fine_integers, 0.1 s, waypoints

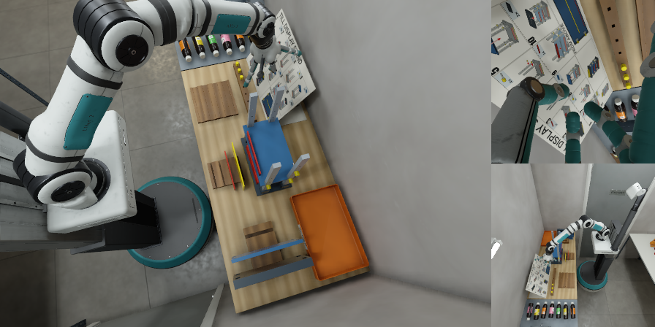R 708 345 282, 27 18 -95, -21 97 13, 27, tips 0 -21 146, 113 -37 129, 13 18 146, -13 17 147, -112 -36 130. Base. Camera 433 -253 1026, 11 29 -95, 96 -26 3
70759,34528,28203,-2749,28269,2258,2718,0,-2118,14645,11329,-3700,12869,1306,1753,14636,-1297,1744,14673,-11248,-3640,12951,0,0,0

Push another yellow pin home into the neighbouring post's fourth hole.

67042,40340,20385,-6609,26946,2266,2701,0,-2057,14647,11342,-3713,12857,1306,1767,14633,-1295,1758,14670,-11297,-3662,12953,-3,16,13
